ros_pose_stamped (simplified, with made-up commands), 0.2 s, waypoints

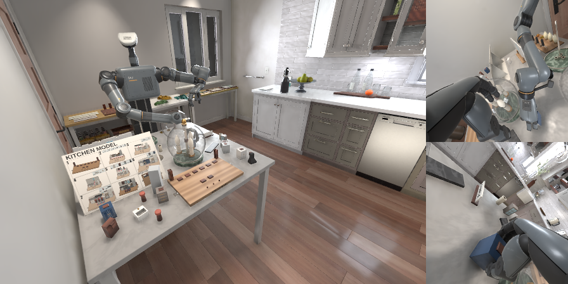R 501 199 910, 22 -10 -97, 38 93 -1, 44, tips 17 16 123, 26 77 125, 6 77 124, -13 42 57. L 512 253 1201, 2 -1 -100, -31 95 -1, 66, tips 16 -6 124, 27 -88 125, 6 -88 125, -13 -40 67. Base. Camera 1633 -355 1524, -74 49 -45, 57 82 -5
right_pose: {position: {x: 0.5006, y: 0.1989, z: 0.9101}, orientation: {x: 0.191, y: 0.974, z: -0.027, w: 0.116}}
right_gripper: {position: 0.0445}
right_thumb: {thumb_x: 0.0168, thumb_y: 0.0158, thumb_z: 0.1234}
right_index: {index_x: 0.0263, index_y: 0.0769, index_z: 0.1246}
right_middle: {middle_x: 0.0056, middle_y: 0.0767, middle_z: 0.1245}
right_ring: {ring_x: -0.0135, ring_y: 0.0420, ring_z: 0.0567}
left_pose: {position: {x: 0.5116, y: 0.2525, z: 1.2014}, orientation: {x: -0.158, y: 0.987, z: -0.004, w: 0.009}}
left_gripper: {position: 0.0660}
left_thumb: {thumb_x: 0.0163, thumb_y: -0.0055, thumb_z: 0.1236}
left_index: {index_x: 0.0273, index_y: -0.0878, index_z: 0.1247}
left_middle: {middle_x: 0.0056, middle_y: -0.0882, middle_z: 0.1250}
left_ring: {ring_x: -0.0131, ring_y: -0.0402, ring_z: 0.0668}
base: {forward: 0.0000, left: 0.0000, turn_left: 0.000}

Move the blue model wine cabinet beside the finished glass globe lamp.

right_pose: {position: {x: 0.5004, y: 0.1989, z: 0.9091}, orientation: {x: 0.191, y: 0.974, z: -0.027, w: 0.116}}
right_gripper: {position: 0.0297}
right_thumb: {thumb_x: 0.0178, thumb_y: 0.0269, thumb_z: 0.1219}
right_index: {index_x: 0.0263, index_y: 0.0715, index_z: 0.1241}
right_middle: {middle_x: 0.0056, middle_y: 0.0712, middle_z: 0.1235}
right_ring: {ring_x: -0.0134, ring_y: 0.0425, ring_z: 0.0566}
left_pose: {position: {x: 0.5118, y: 0.2527, z: 1.2011}, orientation: {x: -0.158, y: 0.987, z: -0.004, w: 0.009}}
left_gripper: {position: 0.0661}
left_thumb: {thumb_x: 0.0164, thumb_y: -0.0054, thumb_z: 0.1236}
left_index: {index_x: 0.0270, index_y: -0.0876, index_z: 0.1247}
left_middle: {middle_x: 0.0056, middle_y: -0.0884, middle_z: 0.1250}
left_ring: {ring_x: -0.0131, ring_y: -0.0402, ring_z: 0.0661}
